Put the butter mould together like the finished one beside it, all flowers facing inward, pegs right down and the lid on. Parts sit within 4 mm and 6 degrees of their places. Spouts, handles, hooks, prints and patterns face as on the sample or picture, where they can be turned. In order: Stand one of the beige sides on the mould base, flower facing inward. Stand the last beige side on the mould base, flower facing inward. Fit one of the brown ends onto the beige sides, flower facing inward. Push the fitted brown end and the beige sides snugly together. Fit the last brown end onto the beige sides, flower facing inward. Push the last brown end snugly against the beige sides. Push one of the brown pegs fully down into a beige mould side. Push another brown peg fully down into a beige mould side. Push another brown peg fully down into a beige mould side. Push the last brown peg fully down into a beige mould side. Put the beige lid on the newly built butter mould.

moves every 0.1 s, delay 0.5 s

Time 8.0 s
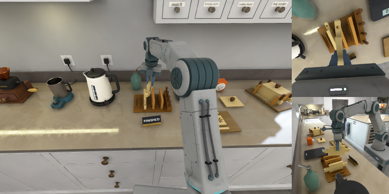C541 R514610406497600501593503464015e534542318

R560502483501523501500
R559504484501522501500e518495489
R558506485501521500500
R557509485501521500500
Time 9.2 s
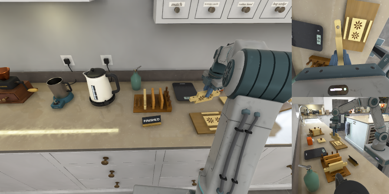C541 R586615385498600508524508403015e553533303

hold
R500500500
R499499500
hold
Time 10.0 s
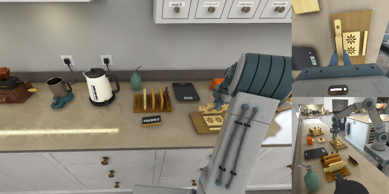C541 R601633380499600509505509400015e559538308

R500506498
R500502496
R500502496
R500503498497500499500
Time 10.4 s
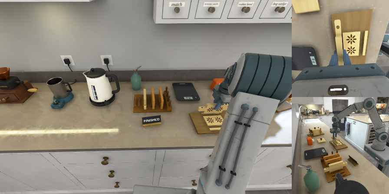C541 R601634381499600509505509401015e560538309

R500503501494500499500
R500504502494500499500
R500504503495500500500
hold
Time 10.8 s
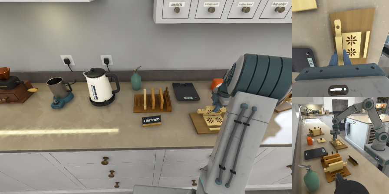C541 R601637380499600509506509401015e560538309

hold
hold
R500501500500499500519
hold
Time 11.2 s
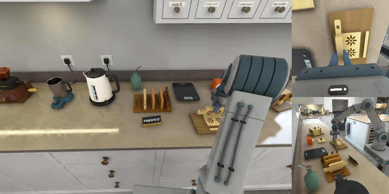C541 R601639380500600502506502400015e560541314

hold
hold
R500497500
R500486500
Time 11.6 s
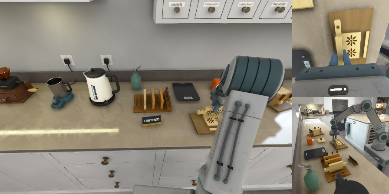C541 R601639381500600500506500400015e560541314

R497473501500499500500
R484468505500494500500
R469470510500487500503
R455478515500481500500
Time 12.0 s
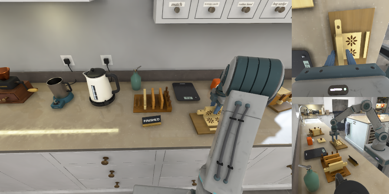C541 R601640380500600500507500400034e560541314

R447486517500477500500
R443491519500476500500
R441494519500475500500
R440496519500474500500
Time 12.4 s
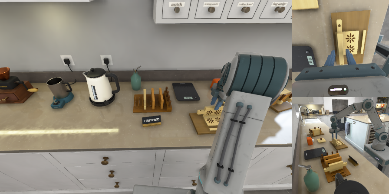C541 R598630381500600500510500401034e558539311

R439498519500474500500
R438498520500474500500
R438498520500474501500
R439499519500474501500
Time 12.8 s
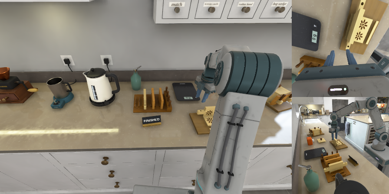C541 R573622390500600500546500411037e549537310

R440501519500474500500
R441502519500474500500
R442504518500476500500
R446507517500477500500
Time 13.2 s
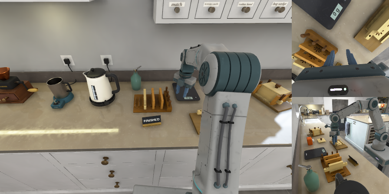C541 R550621397501600500574500432037e543538314

R449510516500478501500
R462515512500484501500
R477517507500490500500
R489511503501495500500
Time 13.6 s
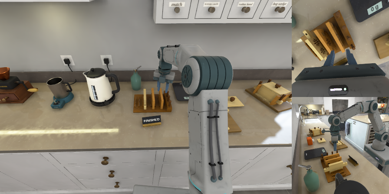C541 R523621406500600500594500466037e536544322

hold
hold
hold
hold
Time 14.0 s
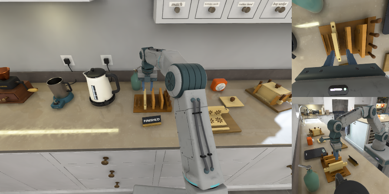C541 R502626413500600500600500497037e528554330

hold
R501500500
R502500500
hold
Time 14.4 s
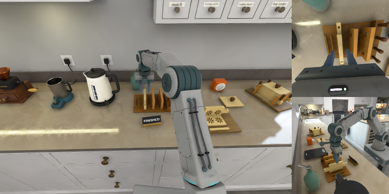C541 R499629414500600501600500501037e526555332

hold
hold
R499508500
R499517500
R500522500
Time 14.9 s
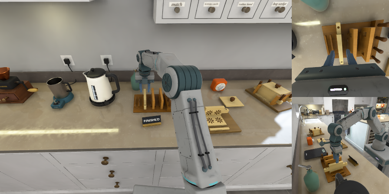C541 R500629414500600500600500501037e526555332

R500522500499500500500
R500519500e503507506
R500516500
R501510500
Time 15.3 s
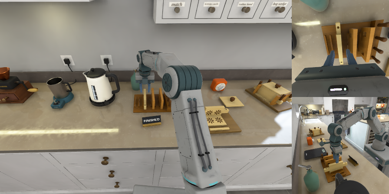C541 R500630414500600501600500501037e526556332

hold
hold
R500499499500500500463
hold
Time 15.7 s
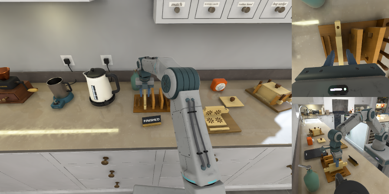C541 R500640414500600500600500501037e527559335

hold
hold
hold
hold
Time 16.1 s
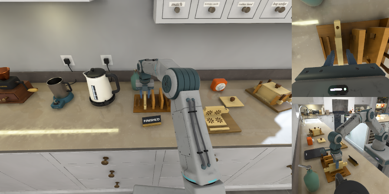C541 R500642414500600500600500501032e527559335

R500488500
R501475500500499500500
R505462498500497500500
R511455495500495500500
R520453489500492500500
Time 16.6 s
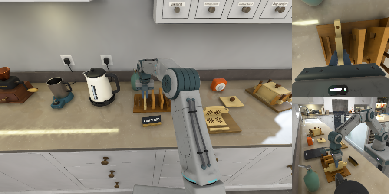C541 R500642414500600500600500501015e527559335

R529456484500488499500
R539463480500483499500
R545471477500480499500
R550478475500478499500
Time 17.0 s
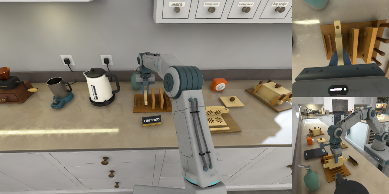C541 R501629413500600500600500504015e528556332

R552483473500477499500
R554489472500476499500
R556493471500475499500
R557495470500475499500
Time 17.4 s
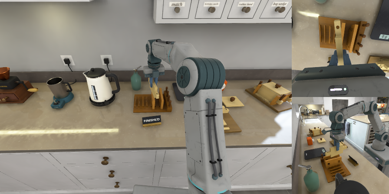C541 R517611404501600501596499529015e537543320

R557497470501475499500
R557499471501474499500
R556500471501474498500
R555503472501475499500
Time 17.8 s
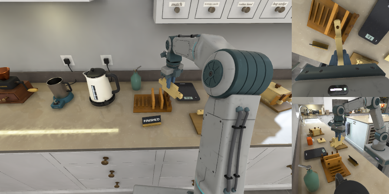C541 R538606394502600502582497557015e545535309

R553507472501476499500
R551512473501477499500
R548517474501478499500
R544524477501480500500
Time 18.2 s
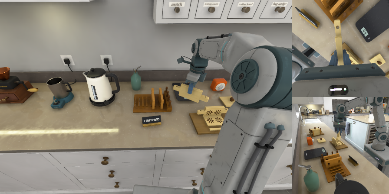C541 R563605380503600504554495584015e551529294

R538532480501482500500
R530539485501486499500
R520542489501490499500
R511538493500494500500
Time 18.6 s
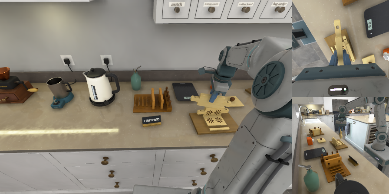C541 R585609368502600507522493597015e554527286

R505530497
R501516499
hold
hold
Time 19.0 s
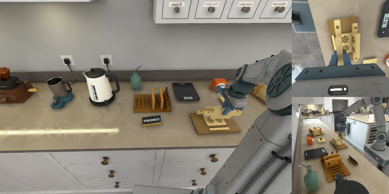C541 R600624360501600509498491600015e561528285

hold
hold
hold
hold
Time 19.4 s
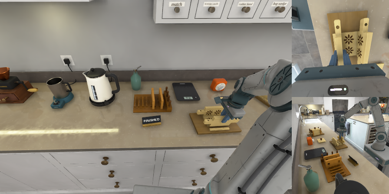C541 R602635359500600508494492599015e566531289

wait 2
R500504499
R500508498500499500500
R501507498
R500504498
R500502496
R500502496
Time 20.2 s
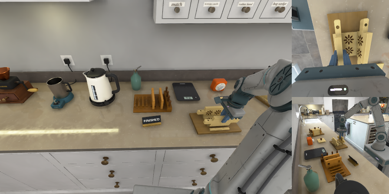C541 R602635359500600509494491599015e566531289

R500503498497500500500
R500504500494500499500
R500504502493500499500
R500504502495500500500
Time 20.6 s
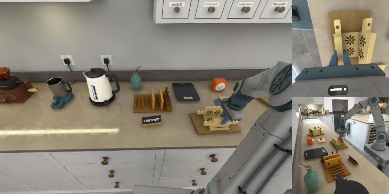C541 R602637358500600509493491599015e567531289

hold
hold
R500500500500500500500
hold
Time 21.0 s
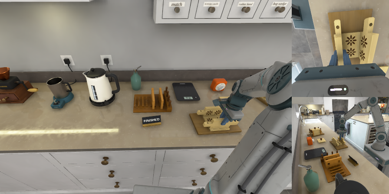C541 R602639357501600504493496600015e567532290

R500501500500500500519
hold
hold
hold
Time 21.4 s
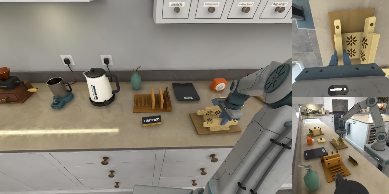C541 R602639358501600501493499600015e568533293

R500497500
R500486500
R498473502500499500500
R487468509500493500500
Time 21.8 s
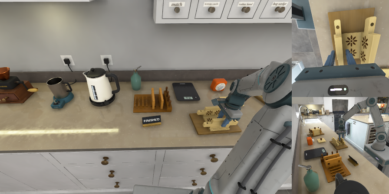C541 R602640358501600500493500600034e568533293

R473470517500487500504
R461478524500481500500
R453486529500478500500
R449492531500476500500
R447494533500475500500
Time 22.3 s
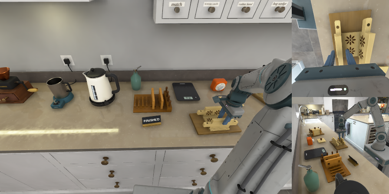C541 R602634358501600500493500600034e566532291

R446496533500474501500
R446498533500474501500
R446498534500473500500
R445498534500473500500
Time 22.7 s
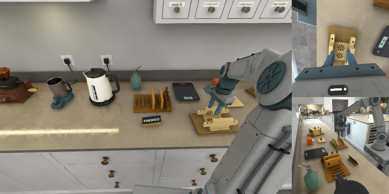C541 R587624368501600501467500594038e561530292

R445500533500474500500
R446501532500475501500
R448502532500475501500
R450504531500475500500
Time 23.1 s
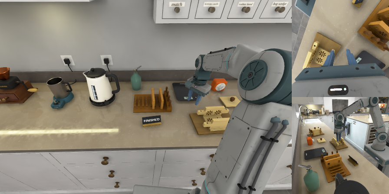C541 R563622383500600501434500575038e559533300

R451507530500477500500
R455510527501479500500
R467515520501484500500
R479517512500490501500
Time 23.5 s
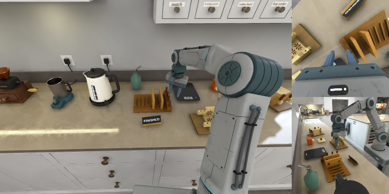C541 R540621397500600500410500543038e555541315

R490511506500495501500
hold
hold
R501500500
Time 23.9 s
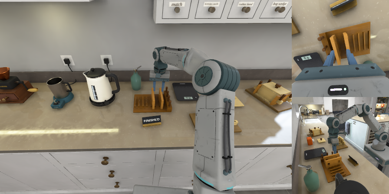C541 R519624411500600500400500508038e548552330

R501502500
R501509500
R501516499
R501521499
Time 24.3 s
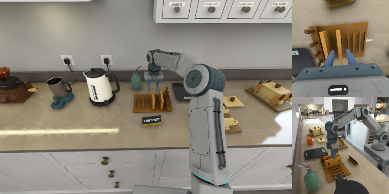C541 R513629414500600500400500499038e545557334

R501521500
R501519500
R500516500
R500510499
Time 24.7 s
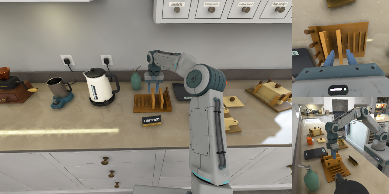C541 R513631414500600500400500499038e546558335

hold
hold
R500499501500500500462
R500500501
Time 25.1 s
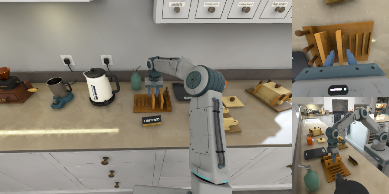C541 R513640414500600500400500499038e546560336

hold
hold
hold
hold
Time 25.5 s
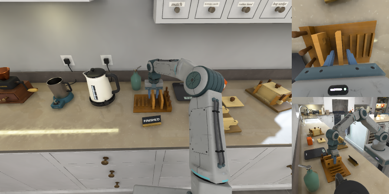C541 R513642414500600500400500499038e546560337

R500488500
R500475500
R501460499501501500500
R504451499500503500500
R512447496500508500500
R520451493500515500500
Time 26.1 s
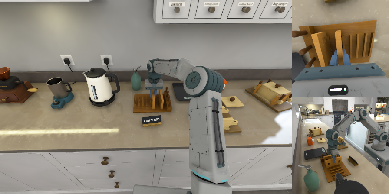C541 R513642414500600500400500499014e546560337

R530461489500522500500
R536473487499527500500
R539485487499529500500
R539492487500529499500
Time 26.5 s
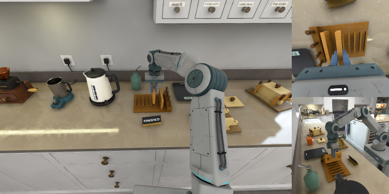C541 R514626414500600500400500501014e546556333

R539497486500529499500
R538499486500529500500
R538501486500529500500
R539501486500529500500
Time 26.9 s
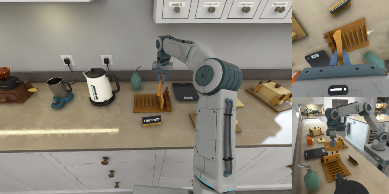C541 R528608409500600500407500537014e550546323

R539501486499529500500
R539500486499529500500
R538500486500529500500
R538500486500529499500
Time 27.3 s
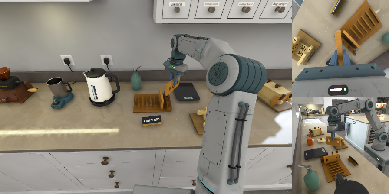C541 R543607403500600500428500569014e554542317

R539501486500529499500
R539501487500529500500
R538500486500529500500
R538500486499529500500
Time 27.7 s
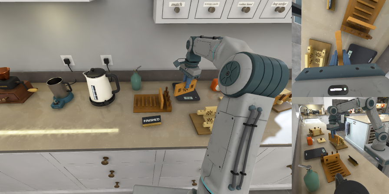C541 R562608396499600500470500596014e558538309

R538501486500529500500
R539501487500529499500
R538500486500529499500
R538501486500529500500
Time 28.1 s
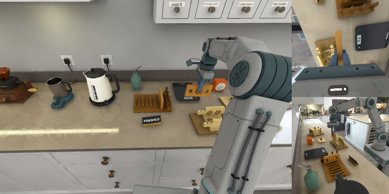C541 R576608391500600500509500600014e560536306

R539501486500529500500
R539502486500529500500
R538506487500529500500
R538512487500528500500
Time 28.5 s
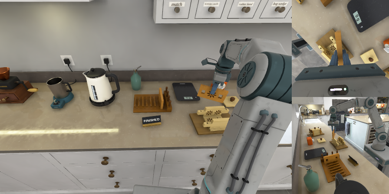C541 R595609384500600500556500583014e563536304

R537522487500527499500
R533532487500525499500
R524541491500518500500
R514545494500511500500
